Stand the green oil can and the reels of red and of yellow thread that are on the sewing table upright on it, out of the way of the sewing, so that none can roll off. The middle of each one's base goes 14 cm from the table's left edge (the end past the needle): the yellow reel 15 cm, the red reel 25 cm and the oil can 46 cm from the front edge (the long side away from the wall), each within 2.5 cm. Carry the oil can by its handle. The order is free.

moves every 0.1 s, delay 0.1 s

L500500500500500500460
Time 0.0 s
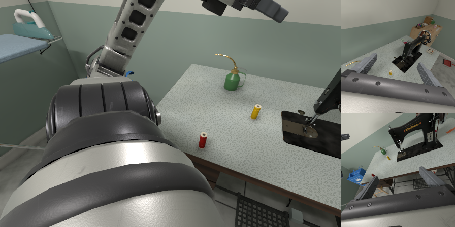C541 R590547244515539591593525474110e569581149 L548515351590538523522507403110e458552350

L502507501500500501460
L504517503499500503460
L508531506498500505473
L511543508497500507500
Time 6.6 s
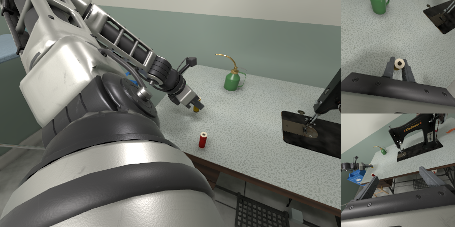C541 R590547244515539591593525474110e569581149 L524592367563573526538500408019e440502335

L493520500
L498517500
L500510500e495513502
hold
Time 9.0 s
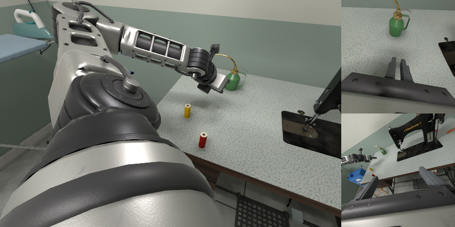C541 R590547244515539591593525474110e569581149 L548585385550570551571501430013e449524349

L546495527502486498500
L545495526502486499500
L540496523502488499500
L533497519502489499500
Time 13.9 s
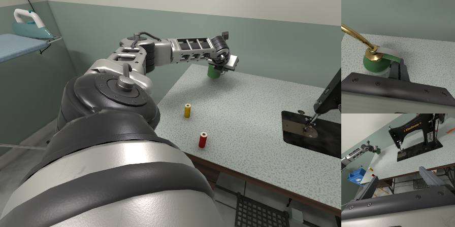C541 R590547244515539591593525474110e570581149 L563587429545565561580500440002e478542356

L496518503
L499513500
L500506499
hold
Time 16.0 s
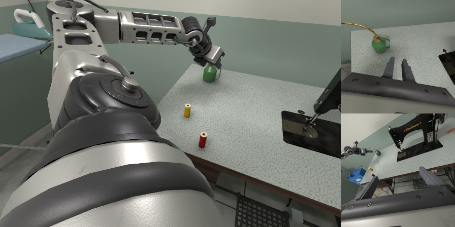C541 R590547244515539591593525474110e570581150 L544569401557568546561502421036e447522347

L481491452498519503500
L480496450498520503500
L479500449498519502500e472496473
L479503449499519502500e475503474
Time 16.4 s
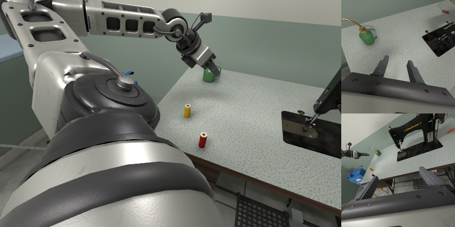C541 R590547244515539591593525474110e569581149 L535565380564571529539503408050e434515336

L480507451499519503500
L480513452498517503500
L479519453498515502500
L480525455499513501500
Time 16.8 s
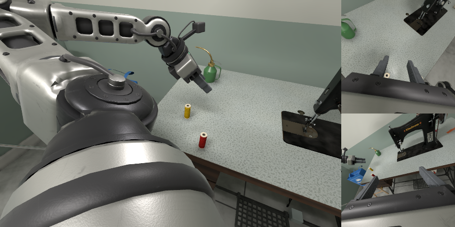C541 R590547244515539591593525474110e569581149 L526568359566574511514503401050e424516325

L481529457499512501500
L483528462499511502500
L486525468499509502500
L492521477499508502500e497506496
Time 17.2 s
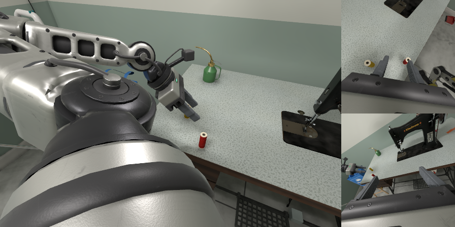C541 R590547244515539591593525474110e569581149 L518580341566575499496502400050e418517315

L499516486499508501500
L502511493499507501500
L503507497499505501500
L502504499
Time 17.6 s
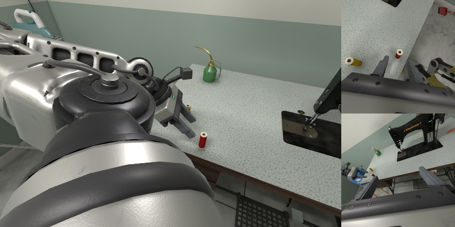C541 R590547244515539591593525474110e570581149 L517587333564576490485500401050e418520316

hold
hold
hold
L507507499
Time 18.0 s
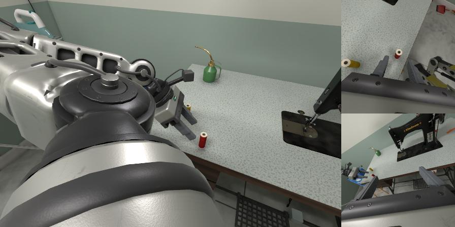C541 R590547244515539591593525474110e570581149 L517588333563577489483500402050e418520318

L514514498
L518520497500501500500
L519521497
L517519496
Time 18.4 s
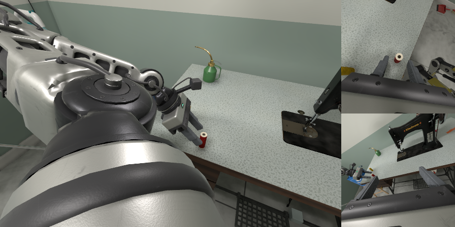C541 R590547244515539591593525474110e570581149 L523594332563577488482500402050e423520326

L514515497
L507509498
L502503500
L500500501
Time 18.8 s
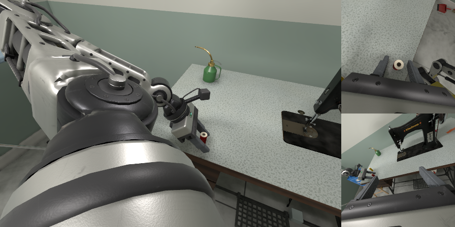C541 R590547244515539591593525474110e569581149 L528600331563577488482500402050e431521335

L500500501500500500460
L500500500500500500460
L500500500500500500460
L500500500500500500481
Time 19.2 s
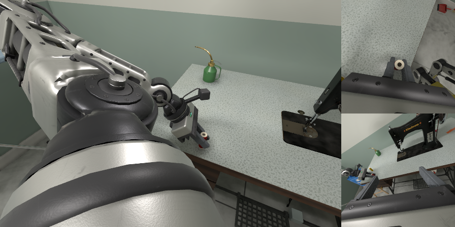C541 R590547244515539591593525474110e570581149 L528600331563577488482500402019e431521335

L500498500
L500491500
L500483501
L500481505e492501491
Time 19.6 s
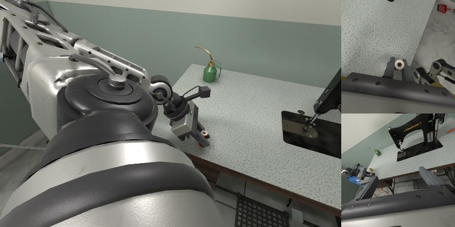C541 R590547244515539591593525474110e569581149 L528597331563577488482500402019e430521334

L501485509
L501491507
L500497503
hold
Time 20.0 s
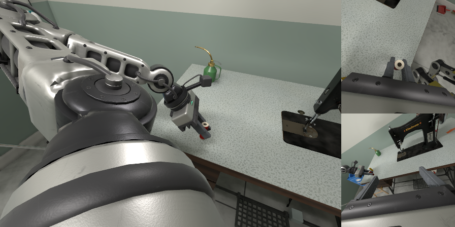C541 R590547244515539591593525474110e569581149 L528592334563577488482500402019e428521331

L500500501
hold
hold
L500500511
L501500524
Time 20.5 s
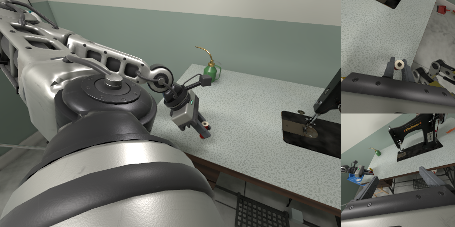C541 R590547244515539591593525474110e570581149 L528592335563577488482500402019e427521331

L501500537
L501500547
L501500553e509514512
L501501554e511515513
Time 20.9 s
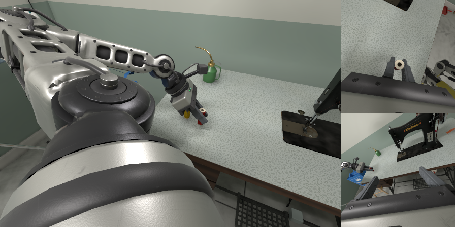C541 R590547244515539591593525474110e570581149 L529592352563576488482500402019e429525334

L501501554501499500500
L501500554
L501499553
L501502549
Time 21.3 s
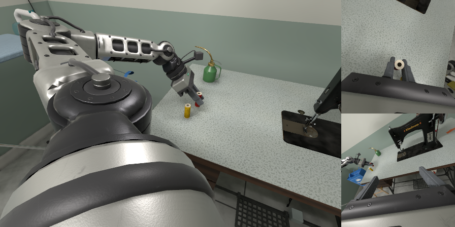C541 R590547244515539591593525474110e570581150 L529591375563576488482500402019e436530340

L500511535
L500519520
L500519508
L500514502
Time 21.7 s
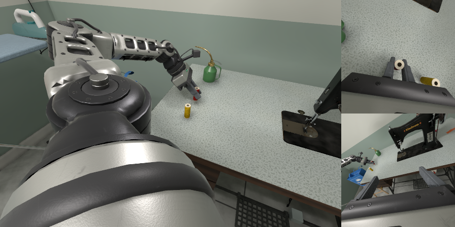C541 R590547244515539591593525474110e570581149 L529596388564576489482500402019e444532346

L500508500
hold
hold
hold
L499500500500500500531
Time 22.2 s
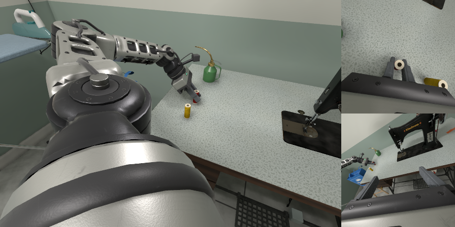C541 R590547244515539591593525474110e570581150 L529599388564576489483500402019e446532347

hold
hold
hold
L498496500
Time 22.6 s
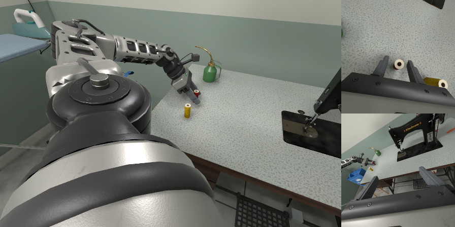C541 R590547244515539591593525474110e570581150 L529599388564576489482500402050e446532347

L492490501
L486483502
L481476503e485500491
L477471504e483501489
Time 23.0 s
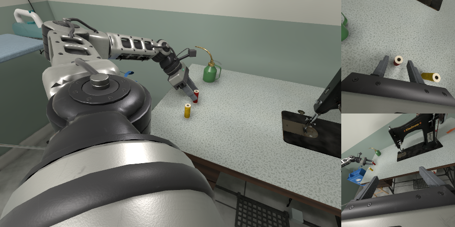C541 R590547244515539591593525474110e570581150 L525594389564576489483500402050e443531345

L476468504
L478468504
L480469504
L483474503
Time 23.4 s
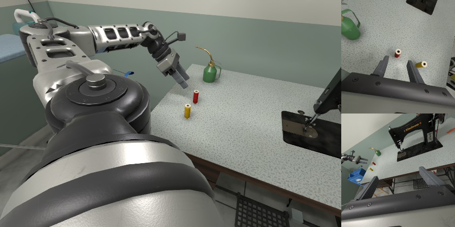C541 R590547244515539591593525474110e569581149 L515581391564576489483501402050e436531341

L488480502
L493488501
L497494501
hold
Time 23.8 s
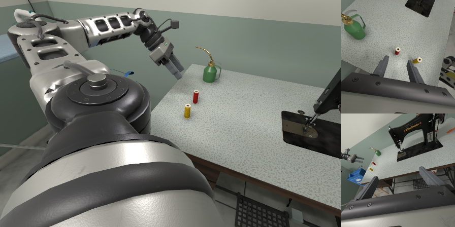C541 R590547244515539591593525474110e569581149 L510573391563577489483501402050e434530339

hold
L500500500
hold
hold
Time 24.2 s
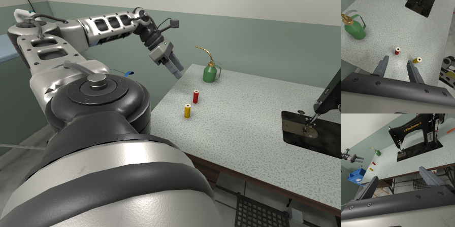C541 R590547244515539591593525474110e569581149 L510573391564576489482500402050e434530339

hold
hold
hold
hold
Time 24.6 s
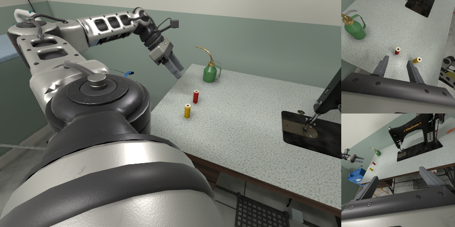C541 R590547244515539591593525474110e570581149 L510573391564576489482500402050e434530338

done
